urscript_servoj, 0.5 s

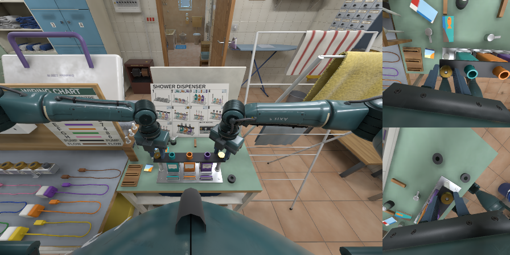R joints 89 37 -102 110 -95 78 -62, 412 -122 129, 0 1 -100, -70 -71 0, 35. L joints 96 37 -110 110 89 -73 62, 411 136 129, -1 0 -100, -18 -98 0, 35. Torso joints 451. Base. Head 0 44. Camera 112 0 563, 72 0 -69, 0 -100 0
servoj([1.5499, 0.6462, -1.7722, 1.9198, -1.6598, 1.3698, -1.0826]) # right
rq_move(174) # right
servoj([1.6713, 0.6506, -1.9197, 1.9245, 1.5548, -1.2805, 1.0796]) # left
rq_move(175) # left
set_torso([0.451])
set_base([0.000, 0.000, 0.0000])
set_head([-0.0023, 0.7602])

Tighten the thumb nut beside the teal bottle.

servoj([1.5805, 0.6385, -1.8094, 1.9152, -1.6381, 1.3455, -2.1214]) # right
servoj([1.6671, 0.6469, -1.9147, 1.9245, 1.5490, -1.2864, 2.1183]) # left
set_base([0.000, 0.000, -0.0002])
